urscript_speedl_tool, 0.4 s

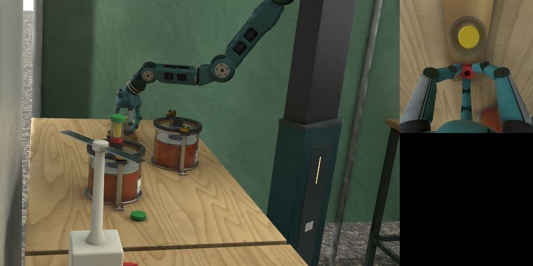R -217 619 2056, 0 100 0, 97 0 -24, 23, tips 0 -18 151, 19 11 151, -17 10 151. Base. Camera 660, 3 28 96, 100 -9 0

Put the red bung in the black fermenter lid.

speedl(in_tool([-0.026, 0.036, -0.139, 0.00, 0.00, 0.00]), a=5)
rq_move(210)
set_thumb([0.000, -0.016, 0.018])
set_index([0.007, 0.005, 0.018])
set_middle([-0.012, 0.008, 0.025])
set_base([0.000, 0.000, 0.000])
